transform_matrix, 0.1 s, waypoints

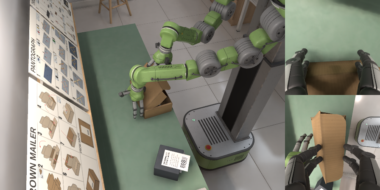R 504 -8 977, 20 1 -98, -98 -6 -20, 56, tips 19 -36 146, 18 37 147, -18 36 147, -18 -36 146. L 657 46 852, 12 -17 -98, 7 -98 17, 126, tips 18 74 147, 18 -74 147, -18 -74 147, -18 73 146. Base. Camera 845 887 1919, -18 -63 -76, -96 29 -1
right matrix: 0.063 -0.978 0.199 0.504 -0.998 -0.062 0.009 -0.008 0.003 -0.200 -0.980 0.977; gripper: 0.056; thumb: 0.019 -0.036 0.146; index: 0.018 0.037 0.147; middle: -0.018 0.036 0.147; ring: -0.018 -0.036 0.146
left matrix: 0.990 0.069 0.120 0.657 0.089 -0.982 -0.165 0.046 0.107 0.174 -0.979 0.852; gripper: 0.126; thumb: 0.018 0.074 0.147; index: 0.018 -0.074 0.147; middle: -0.018 -0.074 0.147; ring: -0.018 0.073 0.146
base: 0.000 0.000 0.000

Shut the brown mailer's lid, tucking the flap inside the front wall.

right matrix: 0.065 -0.989 0.131 0.498 -0.998 -0.065 0.005 -0.012 0.004 -0.131 -0.991 0.942; gripper: 0.046; thumb: 0.019 -0.035 0.146; index: 0.018 0.035 0.146; middle: -0.018 0.035 0.146; ring: -0.018 -0.035 0.146
left matrix: 0.991 0.071 0.117 0.657 0.090 -0.983 -0.162 0.046 0.103 0.171 -0.980 0.852; middle: -0.018 -0.075 0.147; ring: -0.018 0.074 0.147
base: 0.000 0.001 0.000
